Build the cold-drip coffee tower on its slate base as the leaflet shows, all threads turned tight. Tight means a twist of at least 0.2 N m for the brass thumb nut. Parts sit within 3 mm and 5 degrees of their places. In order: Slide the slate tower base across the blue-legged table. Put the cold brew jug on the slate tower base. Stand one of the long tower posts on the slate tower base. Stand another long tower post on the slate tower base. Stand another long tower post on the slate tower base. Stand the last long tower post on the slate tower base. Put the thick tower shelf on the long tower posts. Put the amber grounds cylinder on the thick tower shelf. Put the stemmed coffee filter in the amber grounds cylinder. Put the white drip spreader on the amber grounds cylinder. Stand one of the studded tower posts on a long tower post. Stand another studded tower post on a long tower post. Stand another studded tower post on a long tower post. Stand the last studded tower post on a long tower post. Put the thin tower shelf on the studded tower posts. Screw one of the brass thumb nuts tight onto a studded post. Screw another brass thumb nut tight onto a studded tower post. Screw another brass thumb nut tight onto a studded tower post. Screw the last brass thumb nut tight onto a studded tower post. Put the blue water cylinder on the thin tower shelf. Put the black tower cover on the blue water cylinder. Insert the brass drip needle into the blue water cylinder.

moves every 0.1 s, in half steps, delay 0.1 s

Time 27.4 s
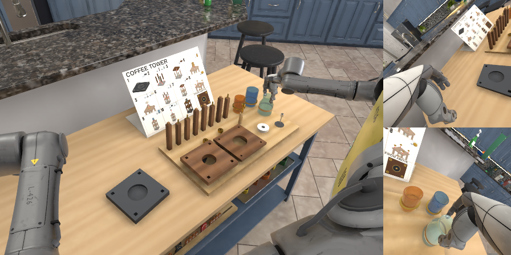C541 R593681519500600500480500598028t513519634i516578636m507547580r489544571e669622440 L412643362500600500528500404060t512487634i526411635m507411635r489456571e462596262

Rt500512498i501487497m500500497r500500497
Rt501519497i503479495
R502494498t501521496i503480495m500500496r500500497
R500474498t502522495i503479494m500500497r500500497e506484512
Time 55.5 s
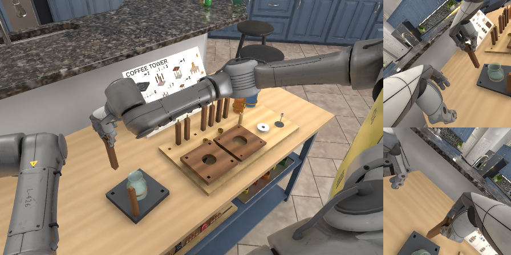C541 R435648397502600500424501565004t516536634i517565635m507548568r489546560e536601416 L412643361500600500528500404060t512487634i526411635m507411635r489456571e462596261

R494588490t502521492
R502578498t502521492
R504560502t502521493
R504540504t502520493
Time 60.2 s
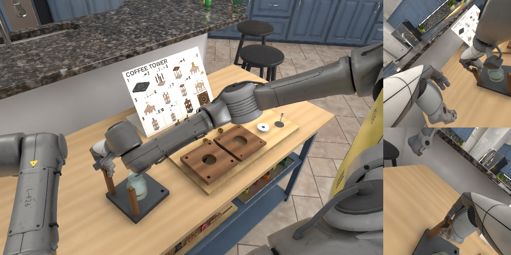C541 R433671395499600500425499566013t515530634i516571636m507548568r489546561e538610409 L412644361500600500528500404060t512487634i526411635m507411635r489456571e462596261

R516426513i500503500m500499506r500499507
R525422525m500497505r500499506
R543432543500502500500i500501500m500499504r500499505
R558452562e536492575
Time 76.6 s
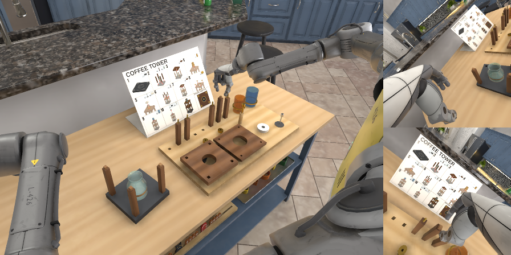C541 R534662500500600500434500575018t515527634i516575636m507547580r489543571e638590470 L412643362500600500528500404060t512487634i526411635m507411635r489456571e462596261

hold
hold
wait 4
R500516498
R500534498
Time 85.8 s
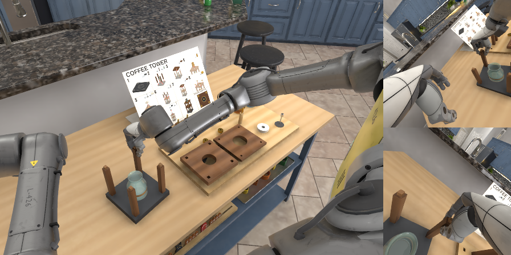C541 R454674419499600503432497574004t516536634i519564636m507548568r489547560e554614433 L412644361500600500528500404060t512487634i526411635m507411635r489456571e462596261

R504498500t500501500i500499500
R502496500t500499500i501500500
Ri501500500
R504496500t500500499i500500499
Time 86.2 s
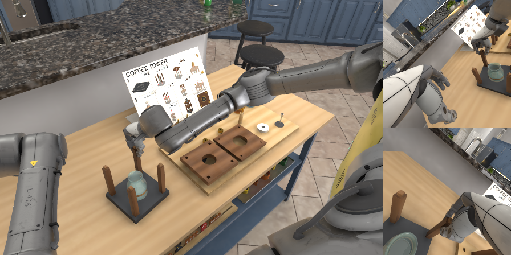C541 R453674419499600502432497574007t516534634i520566636m507548568r489547560e554614433 L412644361500600500528500404060t512487634i526411635m507411635r489456571e462596261

Rt500499500i500501500
R504484500t499496500i499505500m500500501
R504462500t499491500i498510499m500499506r500498505
R510438504t499494500i498507499m500498508r500497507
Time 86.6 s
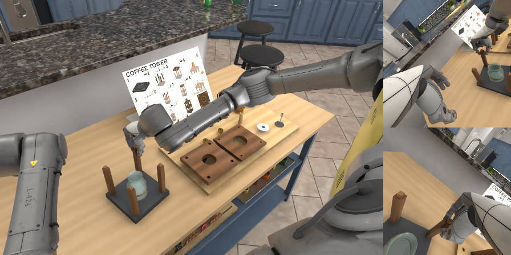C541 R454669419499600502432497574016t515528634i518573636m507547571r489545563e554613434 L412644361500600500528500404060t512487634i526411635m507411635r489456571e462596261

R524426509t500498500i498503500m500499508r500497507e507470532
R545434517t500501500i499501500m500500506r500499506e525476545
R575462528498502500500t499497500i499503500m500500502e550492554
R595496535t499493500i499507500m500500502e572510554
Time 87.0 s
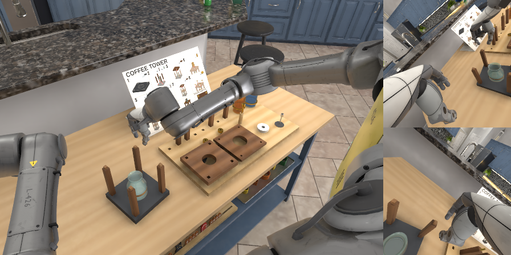C541 R462658422498600502433497574018t515527634i517576636m507547578r489543570e561609444 L412644361500600500528500404060t512487634i526411635m507411635r489456571e462596261

R603516537498502498500t498490500i499509500m500500502r500500501e582516551
R605528537t498489500i500511500e587518547
R605532537t498489500i500511500e591516543
R605532537498502498500t498491500i500509500e595514539
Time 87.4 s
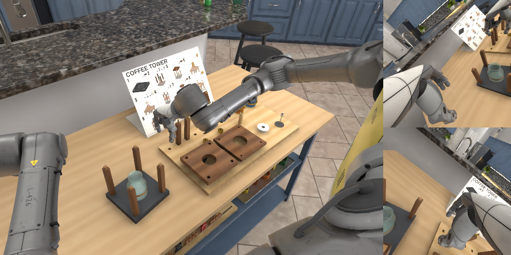C541 R484663430498600502433497575038t512514634i516589636m507547580r489543571e580613454 L412644361500600500528500404060t512487634i526411635m507411635r489456571e462597261

R607532539e597508535
R601542537498502498500
R591558533
R571568524498500498500
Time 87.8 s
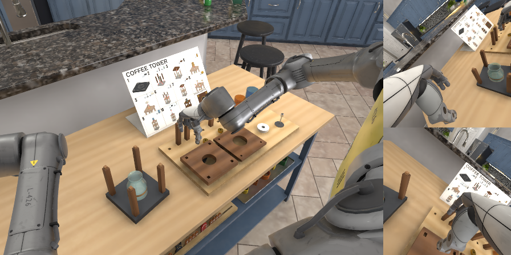C541 R506674438499600500434499575046t512508634i516593636m507547580r489543571e600615460 L412643362500600500528500404060t512487634i526411635m507411635r489456571e462597261

R546574515498500498500
R524568507e518520489
R510550502
R502528500
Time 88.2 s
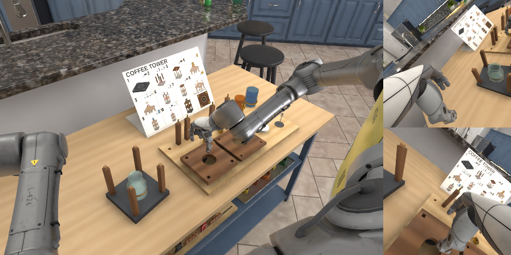C541 R510687439500600500434500575046t512508634i516594636m507547580r489543571e607619458 L412644362500600500528500404060t512487634i526411635m507411635r489456571e462596261

R502512498
hold
hold
hold
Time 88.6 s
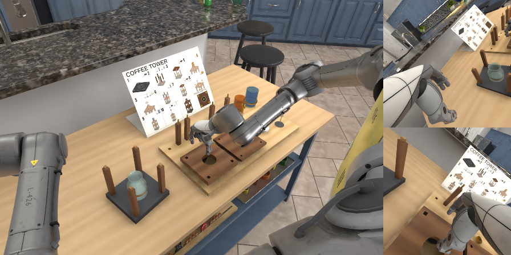C541 R510688439500600500434500575046t512508634i516594636m507547580r489543571e607620458 L412644362500600500528500404060t512487634i526411635m507411635r489456571e462596261

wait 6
R500500498
hold
hold
hold
R504516500
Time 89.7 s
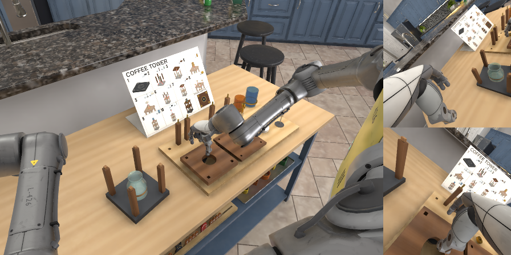C541 R510688439500600500434500575046t512508634i516594636m507547580r489543571e607621458 L412643362500600500528500404060t512487634i526411635m507411635r489456571e462596261

R504532500t500499500
R504536500t500502500i500496500
R502528500
R502516500i500496500
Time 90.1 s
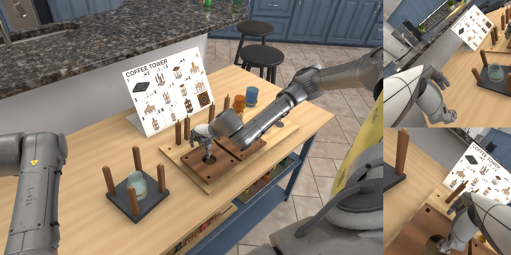C541 R510694439500600500434500575044t512509634i516591636m507547580r489543571e607624455 L412643362500600500528500404060t512487634i526411635m507411635r489456571e462596261

Rt500502500i500496500
Rt500502500i500495500
hold
Rt500502500i500495500
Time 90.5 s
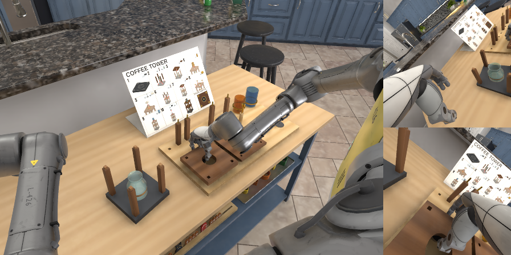C541 R510695439500600500434500575039t512511634i516586636m507547580r489543571e607624455 L412643362500600500528500404060t512487634i526411635m507411635r489456571e462596261

Ri500495500
Ri500494500
Rt500502500i500499500
Rt500503500
hold
Rt500503500
Rt501504500
hold
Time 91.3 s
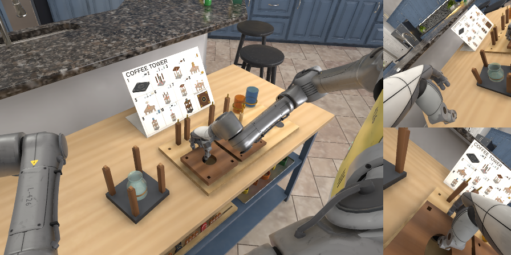C541 R511696439500600500434500575031t513517634i516581636m507547580r489543571e607624455 L412643361500600500528500404060t512487634i526411635m507411635r489456571e462596261

Rt500504499i501493499
Rt501516497i502481496m500500497r500500498
Rt502528494i503471492r500500497
Rt503531493i504469491m500500496r500500497
Rt503532492i505468490m500500497r500500497
Rt503533492m500500497r500500497
R502494500t503532492i503469490m500500497r500500497
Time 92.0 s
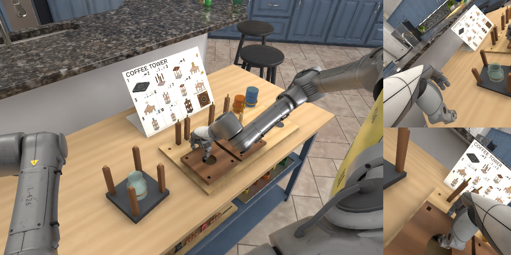C541 R510696439500600500434500575029t513518634i518579635m507547575r489544567e607624455 L412643362500600500528500404060t512487634i526411635m507411635r489456571e462596261

R502476500t503532492m500500497r500501497e494486510
R502452500t503532492m500500497r500501497e493474518
R502428498t503533492m500500497r500501497e493468522
R500412498t503533492m500500497e491464524
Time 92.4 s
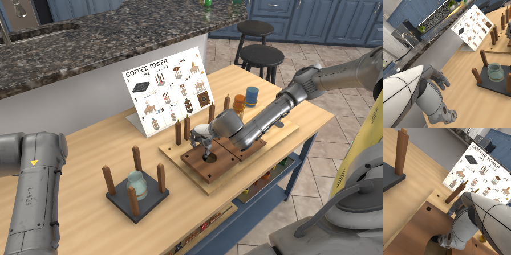C541 R511689439499600500434500576029t513517634i516579635m507547571r489544563e607620458 L412643362500600500528500404060t512487634i526411635m507411635r489456571e462596261

R496406496t503533492m500501498r500501498e483462523
R486408492t503533492i504469491m500501498e473464519
R471418483500498498500t503533492m500501499r500502499e456470509
R453426472500496498500t503533492m500501499e436476500
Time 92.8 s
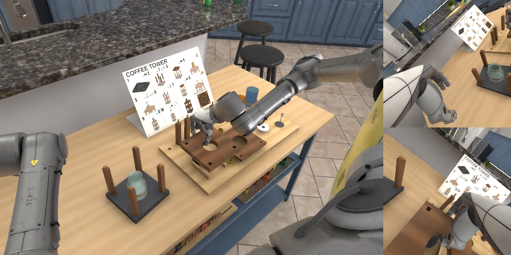C541 R508671438499600500434499575030t513517634i517579635m507548568r489546561e603613462 L412643362500600500528500404060t512487634i526411635m507411635r489456571e462596261

R431438462498494498500t503533492e418482489
R417450455498494498500t503533492e407488479
R411458453500494500500t503533492e401488471
R412462451500494500500t503533492e403488465
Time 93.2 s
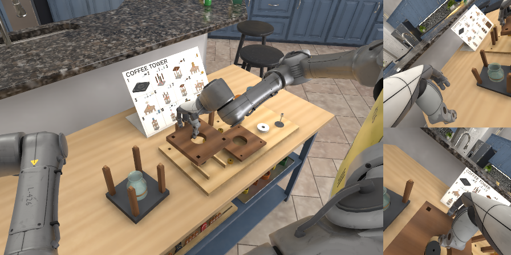C541 R493660430500600500431500573030t513517634i517579635m507549568r489547560e585610458 L412644362500600500528500404060t512487634i526411635m507411635r489456571e462596261

R412462449500494500500t504533492e405484461
R412462451500494500500t504533492e407480457
R412464451500494500500t504533492e411478455
R412464451498494502500t504533492e414476449
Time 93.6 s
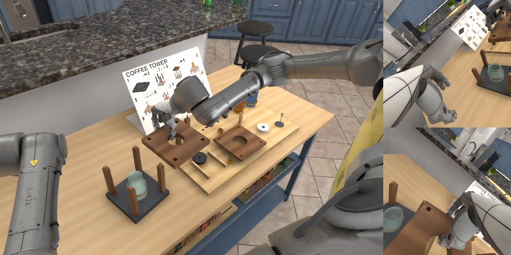C541 R474653420501600500428500570030t513517634i517579635m507549568r489547560e565606449 L412644361500600500528500404060t512487634i526411635m507411635r489456571e462596261

R410464451500494502500t504533492e418472445
R411466453500494502500t504533492e422470441
R415490455500494502500t504533492e428480436
R425518460500494502500t504533492e442494434
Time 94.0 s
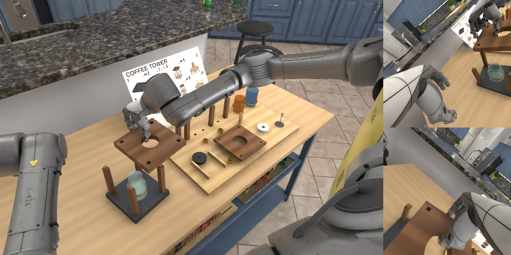C541 R454647410501600500425500567030t513517634i517579635m507549568r489547560e549601437 L412644361500600500528500404060t512487634i526411635m507411635r489456571e462596261

R451546472t504533492e466512447
R478560487t504533492e487524464
R496554498t504533492
R504538504498500502500t504533492
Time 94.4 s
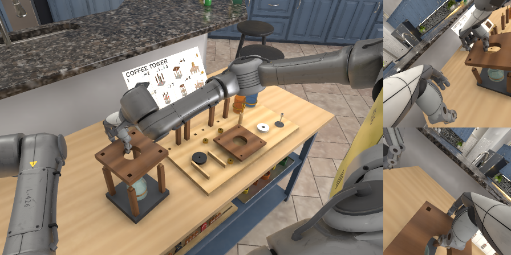C541 R444657405501600501424500565030t513517634i517579635m507549568r489547560e544604429 L411644361500600500528500404060t512487634i526411635m507411635r489456571e462596261

R506520502t504533492
Rt504533492
Rt504533492
Rt504533492
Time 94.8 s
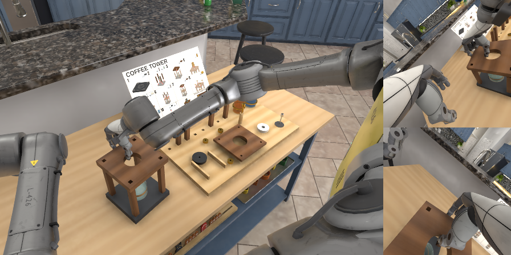C541 R444661405500600500424500565030t513517634i517579635m507549568r489547560e545606428 L412644361500600500528500404060t512487634i526411635m507411635r489456571e462596261

Rt504533492
Rt504533492
R506496502t504533492
Rt504533492
Rt504533492
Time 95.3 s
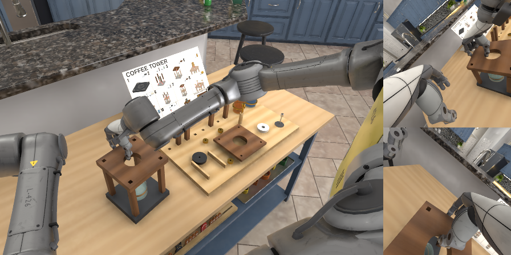C541 R445661405500600500424500565030t513517634i517579635m507549568r489547560e545606429 L412644361500600500528500404060t512487634i526411635m507411635r489456571e462596261

Rt504533492
Rt504533492
Rt504533492
Rt504533492
Rt504533492
Rt504533492
Rt504533492
Rt504533492
Rt504533492
Rt504533492
R504498502t505533492
R502502502498502498500t505533492
R502506502496502498500t505533492
R502506500496502498500t505533492
